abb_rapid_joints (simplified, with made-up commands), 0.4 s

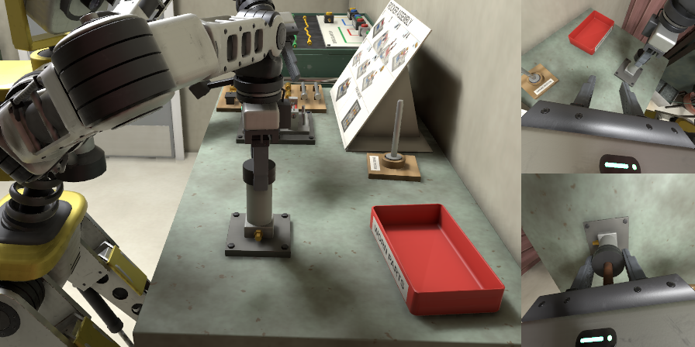R joints -50 137 69 117 -62 84 64, 360 -153 115, 0 0 -100, -5 100 0, 49. L joints 146 47 -126 120 -42 33 -16, 400 43 212, 29 -71 -64, -93 -38 0, 44. Torso joints 329. Base. Camera 350 -853 466, 2 89 -45, 100 -2 0
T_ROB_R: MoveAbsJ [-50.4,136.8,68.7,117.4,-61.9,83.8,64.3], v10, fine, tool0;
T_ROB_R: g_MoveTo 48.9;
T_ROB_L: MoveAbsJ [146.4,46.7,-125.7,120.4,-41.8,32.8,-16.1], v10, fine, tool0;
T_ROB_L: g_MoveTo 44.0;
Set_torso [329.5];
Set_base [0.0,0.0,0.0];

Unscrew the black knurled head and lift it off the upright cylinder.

T_ROB_R: MoveAbsJ [-53.1,135.9,71.7,117.3,-63.0,85.8,10.8], v30, fine, tool0;
T_ROB_R: g_MoveTo 39.0;
T_ROB_L: MoveAbsJ [146.4,46.6,-125.7,120.5,-41.8,32.6,-16.1], v10, fine, tool0;
Set_base [-0.2,-0.1,0.0];
